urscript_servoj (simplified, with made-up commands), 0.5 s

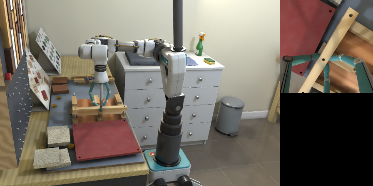R joints 102 5 -81 84 -87 96 -11, 486 160 100, 0 5 -100, 0 -100 -5, 22, tips 0 -25 199, 11 8 197, -11 8 197. Torso joints 240. Base. Camera 632 1401 784, -25 -87 -43, -97 24 7
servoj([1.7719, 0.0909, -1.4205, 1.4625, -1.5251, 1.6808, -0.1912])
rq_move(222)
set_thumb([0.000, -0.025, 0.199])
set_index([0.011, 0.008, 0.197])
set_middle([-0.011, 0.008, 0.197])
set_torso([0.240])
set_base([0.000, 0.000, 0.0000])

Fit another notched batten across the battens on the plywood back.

servoj([1.7593, 0.0878, -1.4305, 1.4527, -1.5312, 1.6744, -0.1991])
rq_move(245)
set_thumb([0.000, -0.008, 0.194])
set_index([0.011, -0.003, 0.196])
set_middle([-0.013, -0.002, 0.196])
set_base([0.000, 0.000, 0.0001])
